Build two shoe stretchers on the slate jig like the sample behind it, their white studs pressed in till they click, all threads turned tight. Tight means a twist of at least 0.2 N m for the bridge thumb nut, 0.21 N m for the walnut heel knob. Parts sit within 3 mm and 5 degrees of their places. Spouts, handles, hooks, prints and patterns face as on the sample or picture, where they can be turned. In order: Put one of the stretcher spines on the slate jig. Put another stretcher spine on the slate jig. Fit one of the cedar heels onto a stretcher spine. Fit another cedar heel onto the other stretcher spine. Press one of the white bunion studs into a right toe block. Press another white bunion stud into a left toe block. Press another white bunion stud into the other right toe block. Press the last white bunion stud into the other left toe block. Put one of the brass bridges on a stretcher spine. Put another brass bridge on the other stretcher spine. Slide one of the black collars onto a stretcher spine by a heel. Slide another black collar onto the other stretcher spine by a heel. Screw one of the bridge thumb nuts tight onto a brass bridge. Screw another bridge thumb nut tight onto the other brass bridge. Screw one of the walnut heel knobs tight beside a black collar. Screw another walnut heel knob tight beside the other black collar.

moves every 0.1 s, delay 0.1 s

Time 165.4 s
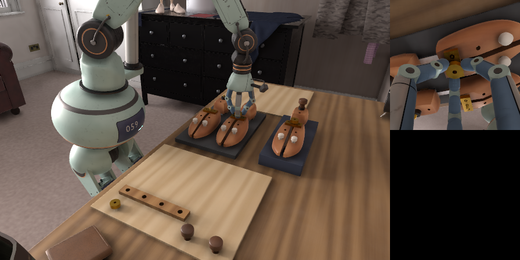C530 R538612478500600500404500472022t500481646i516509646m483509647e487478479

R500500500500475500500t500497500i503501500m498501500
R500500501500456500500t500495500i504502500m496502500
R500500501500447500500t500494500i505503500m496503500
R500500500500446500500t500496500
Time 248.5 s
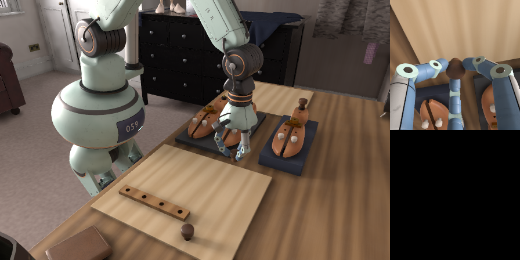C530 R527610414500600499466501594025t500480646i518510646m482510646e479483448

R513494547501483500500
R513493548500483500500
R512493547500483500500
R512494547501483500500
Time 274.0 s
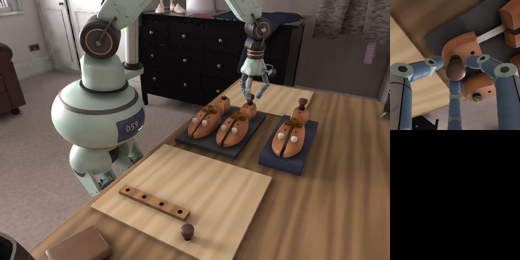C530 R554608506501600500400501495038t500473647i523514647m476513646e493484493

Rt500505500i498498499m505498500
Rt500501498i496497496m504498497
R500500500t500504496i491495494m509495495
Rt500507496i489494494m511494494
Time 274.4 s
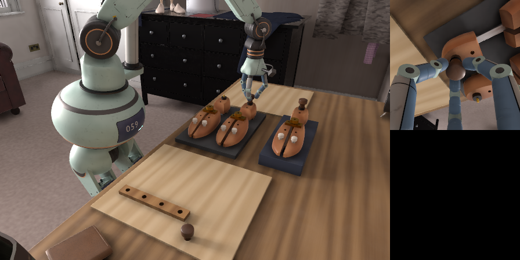C530 R554608506500600500400500495026t500480646i518510646m481511647e493484493

R500499500500512500500i490495496
R500499500500534500500t500503499i493497498m507497497
R500499500500549500500m506496497
R500499499500555500500i492497497
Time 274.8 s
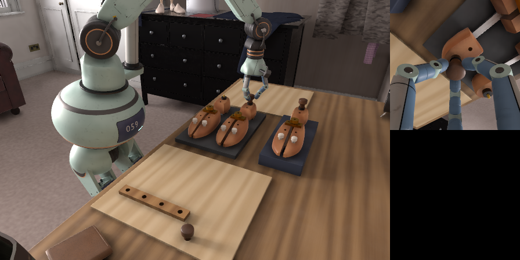C530 R554608506500600500402500518025t500481646i518510646m481511646e493484493

R500500499500555500500t500505498i490497496m507495496
R500500500500554500500t500506497i489496495m509494495
R500500500500554500500
R500500500500554500500
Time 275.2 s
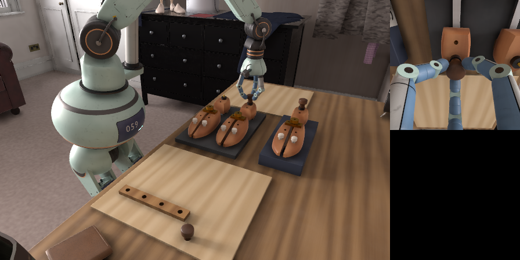C530 R554608506500600499457501590025t500481645i518510646m482511646e493484493

R500500500500554500500
R500499500500555500500i488497495
R500499500500555500500m508494496
R500500500500555500500
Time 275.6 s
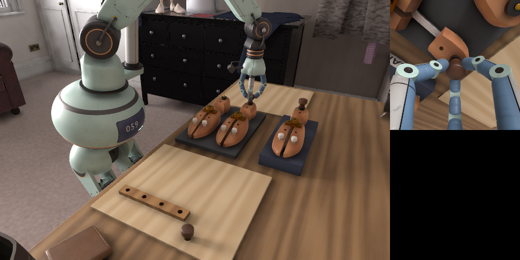C530 R554608506500600499538501593025t500481645i518510646m482511646e493484493

R500500500500554500500
R500500500500555499500
R500500500500555499500
R500500500500554500500
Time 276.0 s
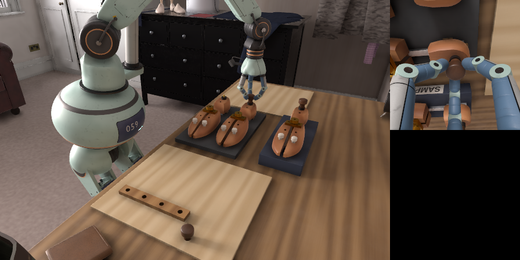C530 R554608506500600499594500534025t500481645i518510646m481510646e493484493

R500500500501554500500
R500500500500554500500
R500499500500555500500
R500500500500555500500
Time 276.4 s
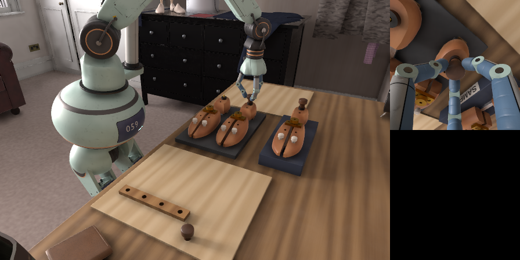C530 R554608506500600499589500454025t500481645i518510646m481510646e493484493

R501500499500555500500
R501499500500555500500
R500499500500555500500
R500500500500555500500
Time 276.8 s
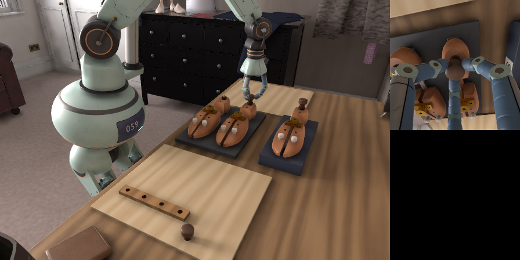C530 R554608506500600500525500403025t500480645i517510646m481510646e493484493

R500500500500554500500
R500499500500554500500
R500499499500555500500
R501500499500554500500
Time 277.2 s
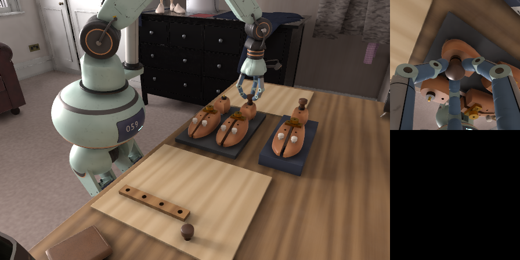C530 R554608506500600500445500416025t500480645i517510646m481510646e493484493

R501500500500542500500
R500499500499520500500
Rt500506498i491495496m510495496
hold
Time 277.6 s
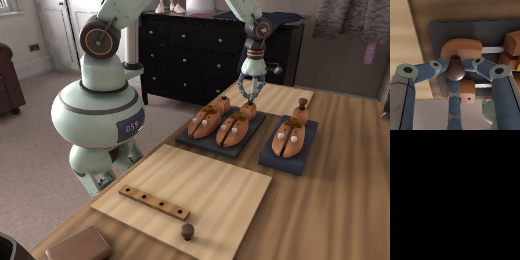C530 R554608506500600499412500452025t500481645i517511646m481510646e493484493

hold
hold
R500500500500498500500t500504498i493497497m508496497
R500500500500493500500t500501499i497499499m503499499
R500500500500475500500t500499500i501500500m499501500
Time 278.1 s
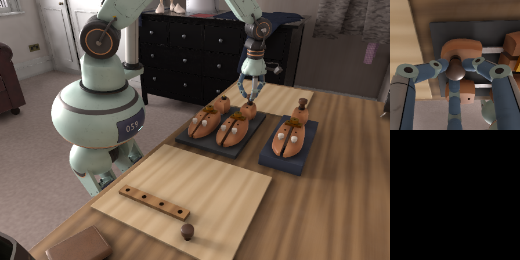C530 R554608506500600499414500450025t500480645i517511646m481510646e493484493

R500500501500456500500t500497500i503501500m497502500
R500500501500447500500t500495500i504502500m497503500
R499500500500445500500t500496500m497502500
R499500500500445500500i503501500m499501500
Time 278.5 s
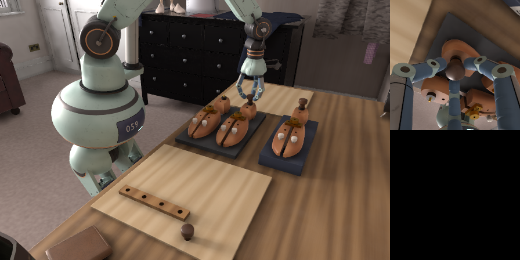C530 R554608506500600499462499407033t500476646i520513646m478512646e493484493

R499500500500445500500t500498501i503501500m499501500
R499500500500445500500t500498501
R500500500500446501500
R500500499500446501500t500499500
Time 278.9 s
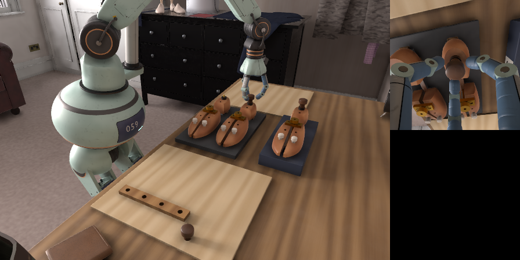C530 R554608506501600500543499410038t500474646i523514646m476513646e493484493

R500500499500446500500
R500500500500446500500m500501500
R499500500500446500500
R499500500500446500500
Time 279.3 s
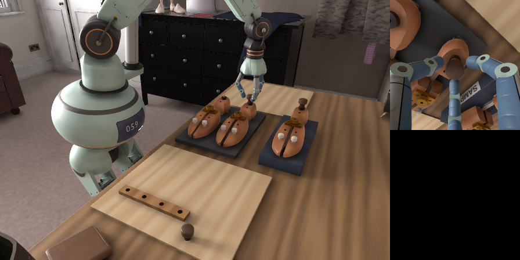C530 R554608506500600499596500471039t500473646i523514646m476513646e493484493

R500500499500446500500
R500500499500445500500
R500500500500445500500
R500500500500446500500
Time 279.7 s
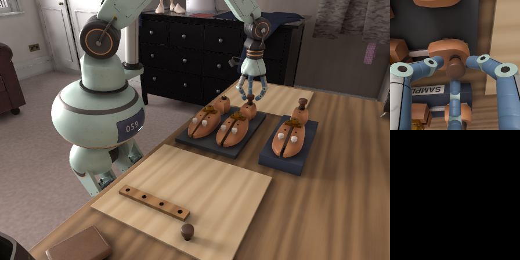C530 R554608506501600500586500551039t500473646i524514646m476514646e493484493

R501500500499446500500
R501500499499446500500
R500500500500445500500
R500500500500447500500
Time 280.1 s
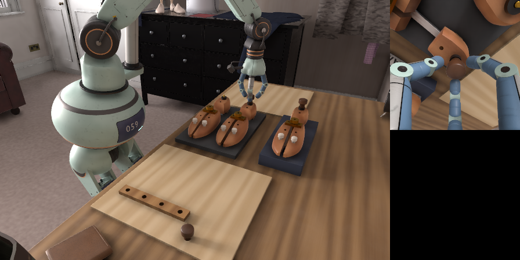C530 R554608506500600500520500598039t500473646i524514646m476514646e493484493

R501500500500446500500
R501500500500446500500
R500500500499446500500
R500500500499446500500
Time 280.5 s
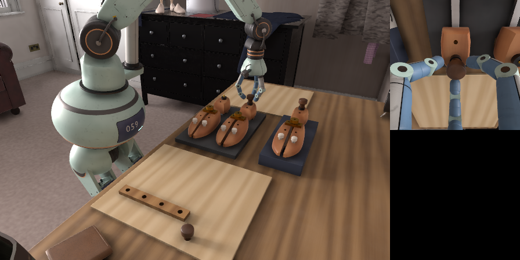C530 R554608506500600500442500581039t500473646i524514646m476514646e493484492

R500500501500445500500
R500500501500446500500
R500500501500450500500
R500500500500469500500
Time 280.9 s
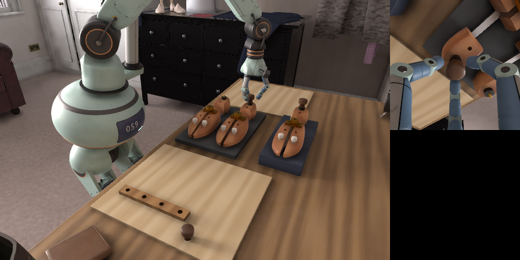C530 R554608506500600500401500513039t500473646i524514646m476514646e493484493

R500500500500488500500
hold
hold
Rt500505500i496497500m504497500
Rt500502500i498499500m502499500
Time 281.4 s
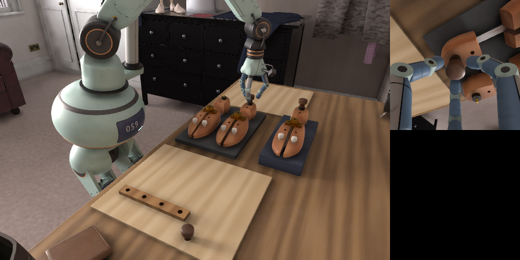C530 R554608506500600500400500493039t500473646i524514646m476514646e493484493

Rt500508497i490494496m510494496
Rt500504500i496498500m504498500
Rm502499501
Rt500499500i498499499m502499499
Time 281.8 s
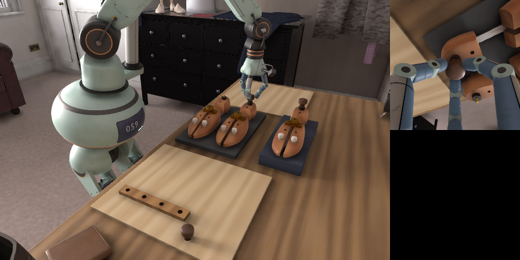C530 R554608506500600500400500494027t500479645i518511645m481511645e493484493

Rt500508496i487493493m512493493
Rt500515492i479488487m521488487
R501500500500504500500t500516492i478487487m522487487
R501499500500523500500
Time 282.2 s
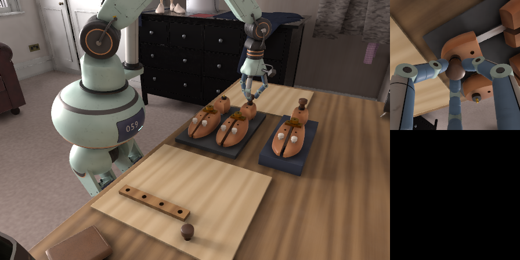C530 R554609506500600500400500494024t500481645i517510645m482510645e493484493

R501499500500543500500i478489487
R500500499500552500500
R500500499500554500500
R500500500500554500500
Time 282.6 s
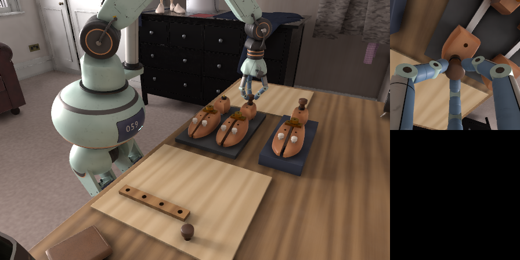C530 R554609506500600500417500556023t500481645i517509645m483510645e493484493

R500500500500553500500
R500500500500554500500
R500500499500554500500
R500500499500553500500
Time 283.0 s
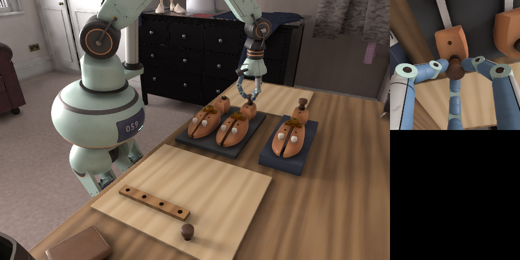C530 R554609506500600500484500599023t500481645i517509645m483510645e493484493

R500500500500553500500
R500500500500553500500
R500500500500554500500
R499500500500554500500
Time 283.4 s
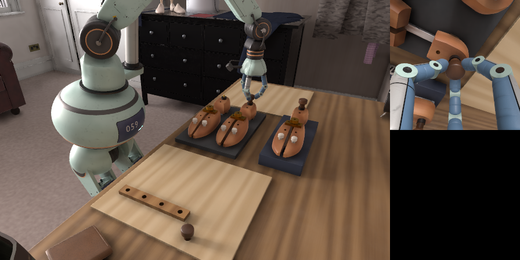C530 R554609506500600500561500580023t500481645i517509645m483510645e493484493

R499500500500555500500
R500500499500553500500
R500500499500554500500
R499500499500554500500i476491487m519487488
